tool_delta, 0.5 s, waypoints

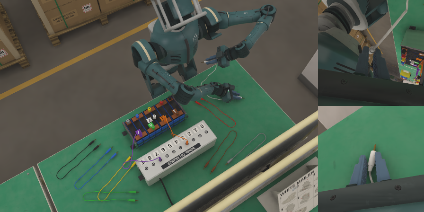R 419 1602 899, 82 57 4, 5 0 -100, 17. L 222 1377 1005, -77 62 15, 1 25 -97, 10. Base. Camera 1617, -4 88 47, 100 4 0

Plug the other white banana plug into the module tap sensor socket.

R497505502499499500483 L500501500500500500490 B500500500
